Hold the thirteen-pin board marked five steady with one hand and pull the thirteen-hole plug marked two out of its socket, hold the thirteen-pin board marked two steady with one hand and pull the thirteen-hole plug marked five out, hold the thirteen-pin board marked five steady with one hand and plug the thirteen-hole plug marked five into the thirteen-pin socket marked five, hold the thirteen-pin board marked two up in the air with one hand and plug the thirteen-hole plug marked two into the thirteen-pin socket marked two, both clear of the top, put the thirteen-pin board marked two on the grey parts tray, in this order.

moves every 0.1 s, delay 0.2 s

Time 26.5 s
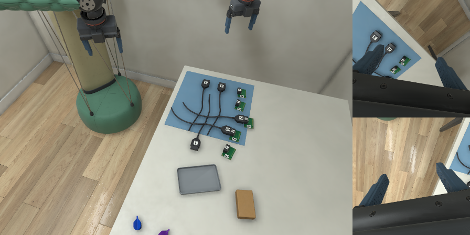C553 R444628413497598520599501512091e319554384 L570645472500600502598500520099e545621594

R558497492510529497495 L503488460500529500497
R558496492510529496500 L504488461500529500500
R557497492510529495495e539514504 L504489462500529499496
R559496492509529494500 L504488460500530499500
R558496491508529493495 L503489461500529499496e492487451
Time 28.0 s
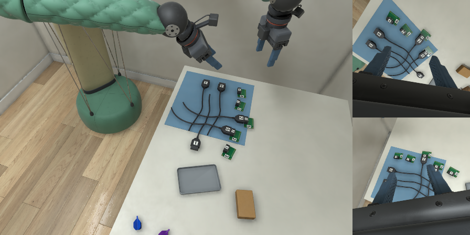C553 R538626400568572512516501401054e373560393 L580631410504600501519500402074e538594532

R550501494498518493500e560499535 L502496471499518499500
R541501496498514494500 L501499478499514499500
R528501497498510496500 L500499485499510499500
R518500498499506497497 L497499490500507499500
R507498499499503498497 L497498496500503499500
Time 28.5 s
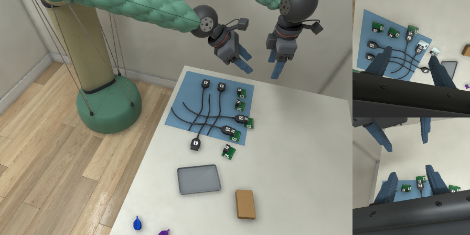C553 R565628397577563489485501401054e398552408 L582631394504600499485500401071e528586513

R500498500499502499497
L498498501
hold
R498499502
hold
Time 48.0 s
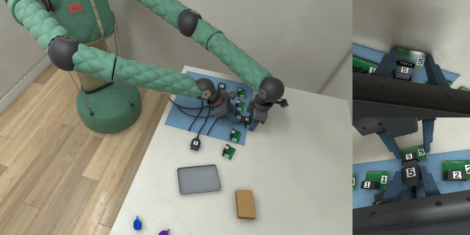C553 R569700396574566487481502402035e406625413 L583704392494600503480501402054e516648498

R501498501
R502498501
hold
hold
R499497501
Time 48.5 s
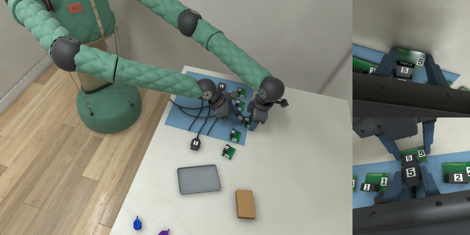C553 R571700396574566487481502402035e407626414 L583704392494600503480502402054e516648498

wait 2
R500497501 L493499504
R502498501
R503498501 L492499505
R504498501 L491499505
R505499501 L491499505499500501500
R505499500500500498500 L490499504
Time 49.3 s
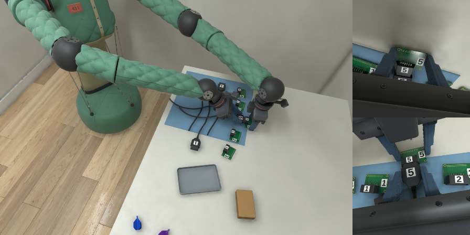C553 R571700396574566487481502402035e408627414 L583704392495600502480501402054e516649499

R506500499 L489499503
R506500499
R505500499500501498500 L489499503499499503500
hold
R505500500
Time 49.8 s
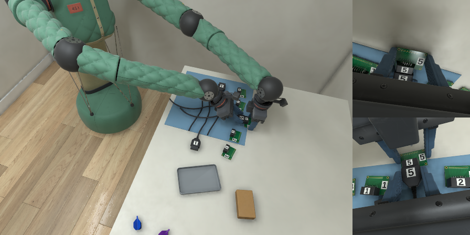C553 R572700396574566487481502402035e409628415 L583704392496600502480501402054e518650500

hold
R503499499 L491499502500500502500
R502498500500500499500 L492499502
R500497500500500500500 L494499502
R499497501 L495499503499500501500
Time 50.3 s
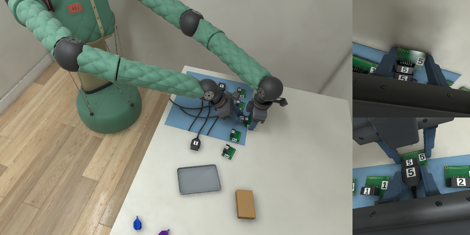C553 R572700396574566487481502402035e409628415 L582704392495600502480501402054e518650500

R498496502 L496499504499500500500
R497496503
R497496502
L496499504
hold
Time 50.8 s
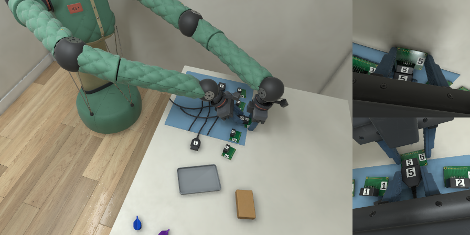C553 R573700395574566486480502402035e409628415 L583704392494600502480501402054e517649499

hold
R497496502501500500517 L495499504499500499516
R498496502
hold
L495498505
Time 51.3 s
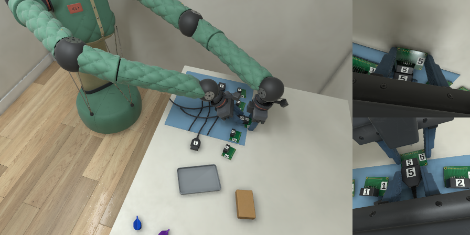C553 R573700395574566487480502402035e409628415 L583704392495600502480501402054e517649499

R497494501 L495494505
R496490502 L496488504
R493483503 L496477503
R489478506499499499500 L494468502e485477483
R483480514499496499500e490497492 L487465496499502499500e484476482
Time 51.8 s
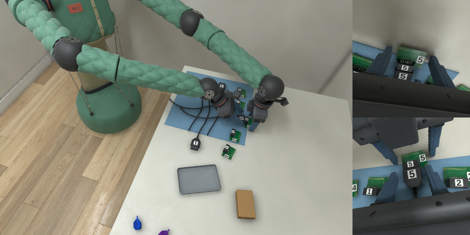C553 R572698396574566487481503402052e409627415 L583702392495600502480501402070e518649500

R478487523499494498500e485496489 L480466488498505497500
R476494528499492497500e484498488 L470477479498508496500
R476503530499492497500 L466490474498510495500
R480503526499493498500 L468494474498509496500
R483503523499494498500 L472494478498508496500
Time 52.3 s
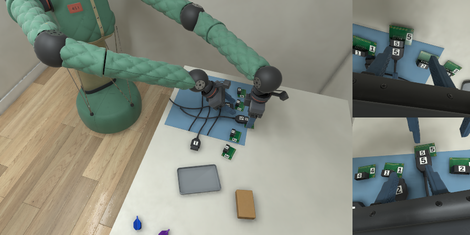C553 R563692405577564493490501401052e400617409 L574688385499600500472499404070e519642500

R487501517499495498500 L480496486498506497500
R491500512500497499500 L486496493
R494499506 L492497498499501500500
L496498500500501500500
hold
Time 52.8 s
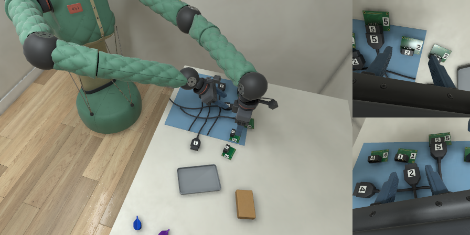C553 R557693414579561499498500400052e394616405 L564687375504600497462499408070e514642496

L497498502
hold
L497498502
hold
hold
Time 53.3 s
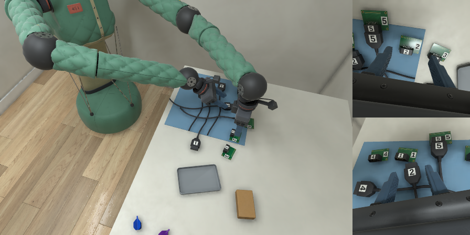C553 R557693414579561499498501400052e393616405 L564687375504600497461499408070e514642495

hold
R498499502 L498498503
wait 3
R499503501
R501508501499500500500
R504514502
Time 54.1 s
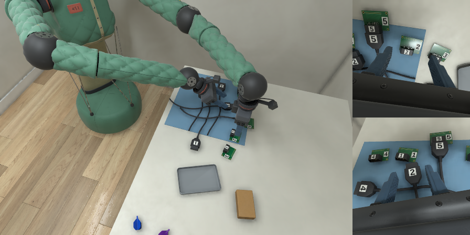C553 R557694414579561499498501400052e393616405 L564687375504600497461499408070e514642495

R505517502
R504515502
R502509501
hold
R498500501
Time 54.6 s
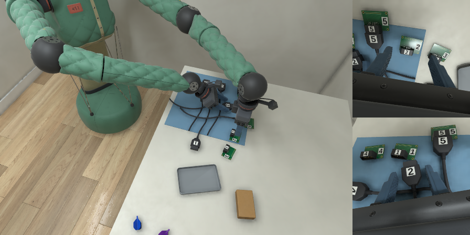C553 R560701414579562498498500400052e397622406 L564687375504600497461499408070e514642495

hold
R498499502500500500471
hold
hold
hold
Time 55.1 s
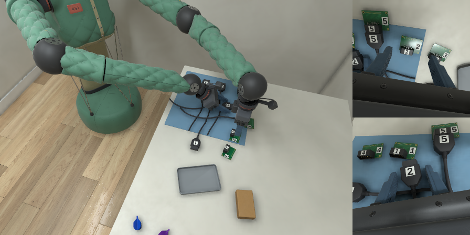C553 R560702414579562499498500400046e397623407 L564687375504600497461499408070e514642495

hold
hold
R496492501e504504502
R494486500
R490477496500502499500
R485475490500504499500 L497499502
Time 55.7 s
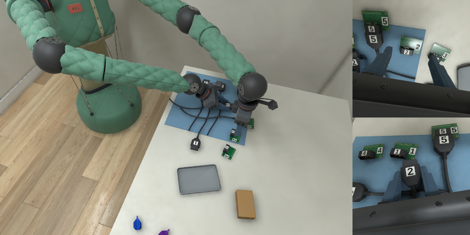C553 R560700414579562499498500400035e397622407 L564687375504600497461499408070e514642495

R481478478499508499500 L497503502
R477489468500512499500e487501492 L497509502
R476494462500514499500 L498519501501500501500
R476495462500513499500 L498526501
R477495465499512499500 L496528501
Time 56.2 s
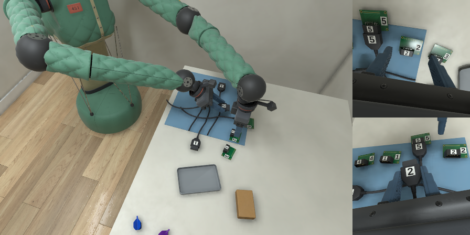C553 R551692402579560488485500401035e389616402 L564690375504600497461499408070e514643495

R480496469499511499500e491510494 L498526503
R485496477500509500500 L497519503500500500500
R490496486500506500500 L497511504
L498504503
R497499498
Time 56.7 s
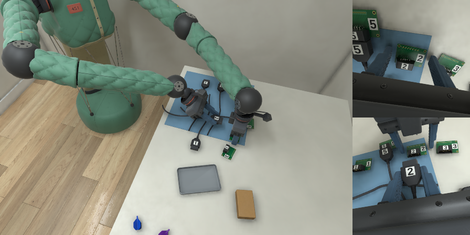C553 R543690387576559473466500406035e380618397 L564703375503600498461500408070e511649494

hold
hold
hold
L497498503500500500472
hold
hold
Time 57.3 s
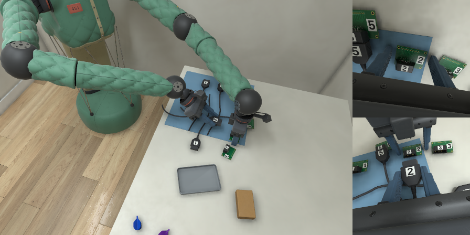C553 R542690385575559471465500406035e379619396 L564704375503600499461500408070e511650493

hold
hold
hold
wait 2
R498496501 L497492503
R498492500 L496484503
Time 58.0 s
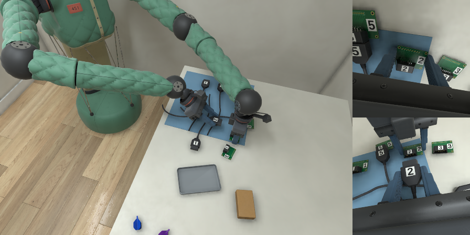C553 R542690385575559471465500406035e379619397 L564704375503600499461500408054e510650493

R497485500 L494471504
R497481500 L491463505500499500500
R498479499500501500500e506493504 L486459506500498500500
R500480499e508493505 L482463505501498500500
R503485498e511496506 L483471504501498500500
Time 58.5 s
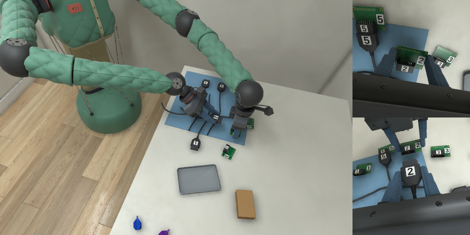C553 R541685385575559471465500406035e377616396 L563693376504600499462500407054e513646495

R504492498 L487481503
R504497498 L493492503
R503497499
R501498500 L498498501
hold
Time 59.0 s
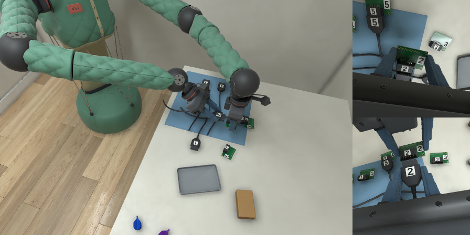C553 R543680383575559471464499407035e379612398 L557683377504600500464501407054e516644498

R499498501
hold
hold
R499499500
R501499500
R502498500
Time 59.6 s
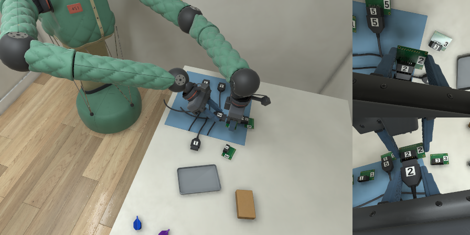C553 R544680383575559471464499407035e380612398 L557682377504600500464501407054e516644498

R502498500
R501498500
R501499500
R501499500
R502498500
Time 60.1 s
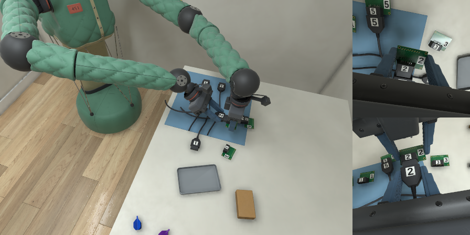C553 R545680383575559471464500407035e381612399 L557683377504600500464501407054e516644498

R501498500
hold
hold
R501498499
R502499499 L496499502
R503499499499500499500 L495499502e488496487
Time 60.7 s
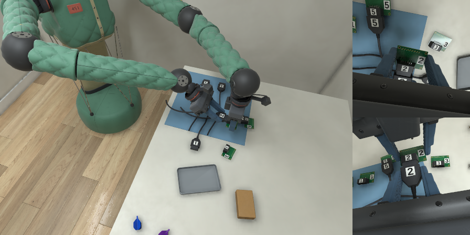C553 R546680382575559471464499407035e382612399 L557682377504600500464501407054e516644498

R504499499
R505499498 L494497502500500501500
R505499498500500499500 L492498503
R505500497500500498500 L492498502501500502500
R506500497 L491498502
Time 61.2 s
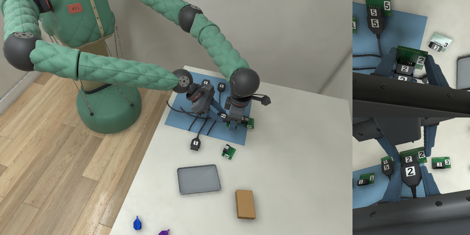C553 R548680382575559471465499407035e383612400 L557683377504600499464501407054e517643498

R505501497
L491498502
hold
L491497502
R503499498 L493497502
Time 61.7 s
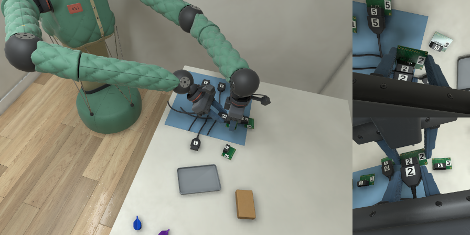C553 R548680382576559471465500406035e383613400 L557683377504600500465501406054e517643499

R501498498 L495497501
R500498499500500500500 L496498500500500501500
R499498500 L497498500
R498498501 L498498501
R497498501 L499498501
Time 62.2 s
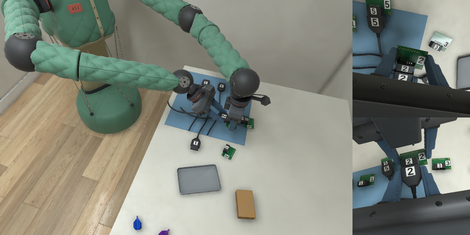C553 R548680382575559471465500406035e383613400 L557683377504600500465501406054e517643498

R497498501500500500500
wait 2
L499499501
L499499501500500499516
hold
R498498501 L498499501
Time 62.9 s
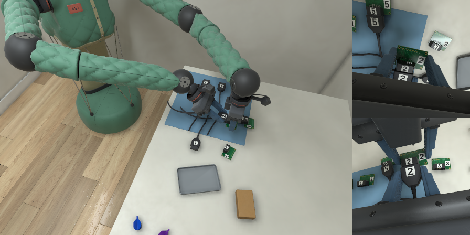C553 R548680382575559471465499406035e383613400 L557682377503600500465501406054e516643498

hold
hold
L499494501
L500489501
L502478501
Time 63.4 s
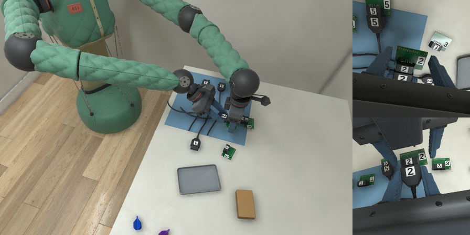C553 R548680382575559471465499406035e383613400 L557683377504600500465501406070e516643498

L506469503
R496497499 L512462511
R493495495500499500500e503503501 L517464522
R487492488500497500500e496500498 L522468531
R481489482500495500500e489501494 L524471535
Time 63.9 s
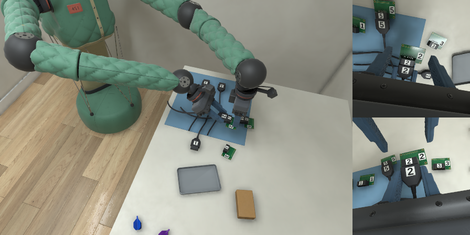C553 R548679381575559471465499406035e383613400 L560671378504600500465501407070e516637497

R476489473500494500500e482506491 L522476534
R473492465500492500500e481511490 L518478530
R473497459500491500500 L513484523
R474499456500491499500 L509488516
R476503454500491499500 L504493509
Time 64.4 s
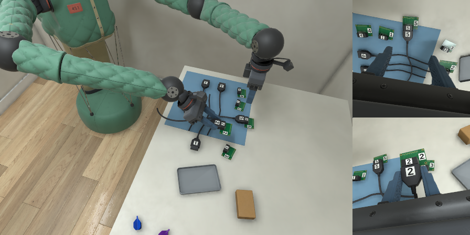C553 R539676370577559478473499404035e373610395 L572658394504600500465501407070e528633511

R477503456500491499500
R478507457500490500500 L498498501
R478511457500491499500
R481519462500492499500
R483526467499493499500
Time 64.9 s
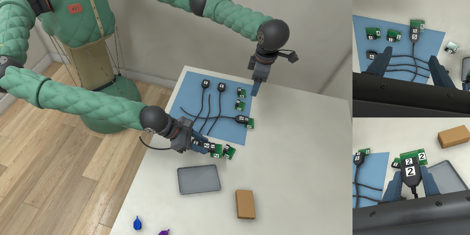C553 R527678346580559491489500401035e362629389 L575655398504600500465501406070e530633514

R487531476499494500500
R491532484
R495524493500498500500
R496515497
R498506500
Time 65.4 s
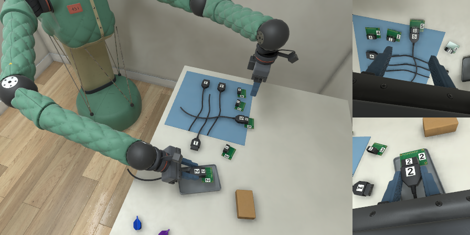C553 R520692330581559501501500400035e363649390 L575655398504600500465501407070e530633514

R499501500
hold
hold
hold
hold
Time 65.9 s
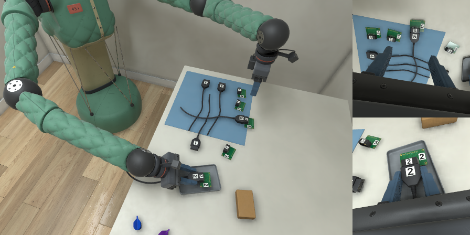C553 R519697328581559502502500400035e363652391 L575655398504600500465501406070e530633514

hold
R499496501
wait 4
R499499502499500500500
R499501503499501500500
R498503503
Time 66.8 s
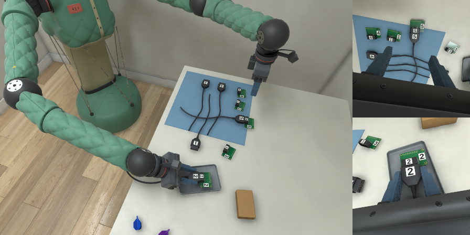C553 R519697328581559502502500400035e364652391 L575655398504600500465501406070e530633514

R498503502
R499503501
R499503501
R499503502
R499503501
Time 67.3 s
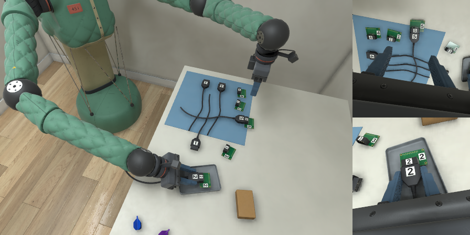C553 R519700329581559501501499400035e363653391 L575655398504600500465501406070e530633514

R499503501
R499503501
R499498502
L499499501
R499498501
